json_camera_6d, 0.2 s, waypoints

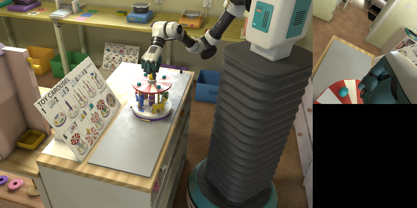R -10 -123 1251, 0 92 39, -45 35 -82, 0, tips 21 44 80, 17 48 125, 6 43 74, -10 40 67, -22 38 60. Base. Camera 1652, 0 -81 -58
{"arm": {"position": [-0.010, -0.123, 1.251], "rotation": [0.893, 0.175, -0.415, -0.450, 0.347, -0.823], "gripper": 0.000, "thumb": [0.021, 0.044, 0.080], "index": [0.017, 0.048, 0.125], "middle": [0.006, 0.043, 0.074], "ring": [-0.010, 0.040, 0.067], "little": [-0.022, 0.038, 0.060]}, "base": [0.000, 0.000, 0.000]}

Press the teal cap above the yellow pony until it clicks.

{"arm": {"position": [0.007, -0.117, 1.250], "rotation": [0.893, 0.171, -0.416, -0.449, 0.351, -0.822], "gripper": 0.000, "thumb": [0.021, 0.044, 0.080], "index": [0.017, 0.048, 0.125], "middle": [0.006, 0.043, 0.074], "ring": [-0.010, 0.040, 0.067], "little": [-0.022, 0.038, 0.060]}, "base": [0.000, 0.000, 0.000]}
